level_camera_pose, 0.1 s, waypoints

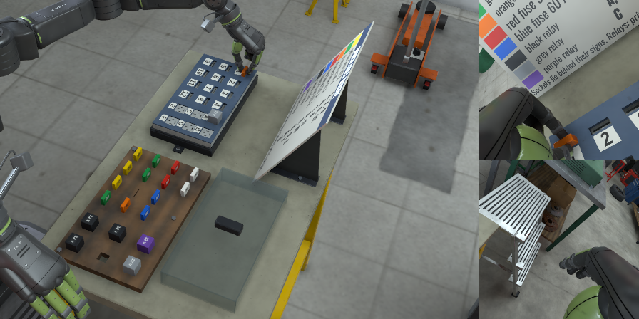R -225 856 494, 0 100 0, 90 0 -45, 96, tips 15 -12 123, 21 106 124, 4 106 125, -13 107 122, -28 104 102. L 96 1092 1341, -1 100 0, -94 -1 35, 1, tips 15 -34 124, 17 -55 126, 7 -45 63, -10 -43 56, -22 -41 51. Camera 1138, 5 73 68, 100 -7 0
R444714374500600500590500455096t500500500i500500500m500500500r500500500l500500500 L524773585499600500406499535001t500500500i500500500m500500500r500500500l500500500

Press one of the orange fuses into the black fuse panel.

R444714373 L522766583500600500406499535025t500516500i499479499m500501504r500503504l500501503
